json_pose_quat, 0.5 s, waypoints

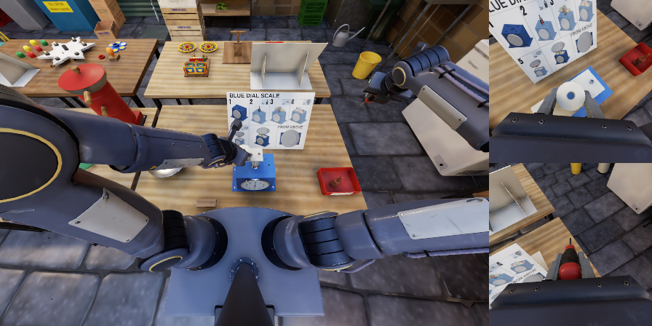R 521 -466 386, 53 -31 -79, -47 -88 2, 29. L 369 2 257, 48 -39 -79, -63 -77 0, 49. Base. Head 0 62. Camera 37 -2 788, 47 0 -88, 0 -100 0
{"right": {"position": [0.521, -0.466, 0.386], "rotation": [0.090, 0.918, -0.225, 0.313], "gripper": 0.029}, "left": {"position": [0.369, 0.002, 0.257], "rotation": [0.107, 0.891, -0.318, 0.306], "gripper": 0.049}, "base": [0.000, 0.000, 0.000], "head": [0.000, 1.080]}

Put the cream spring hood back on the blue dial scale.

{"right": {"rotation": [0.090, 0.918, -0.225, 0.314], "gripper": 0.000}, "left": {"position": [0.366, -0.049, 0.223], "rotation": [0.112, 0.889, -0.321, 0.307], "gripper": 0.039}, "head": [0.001, 1.078]}
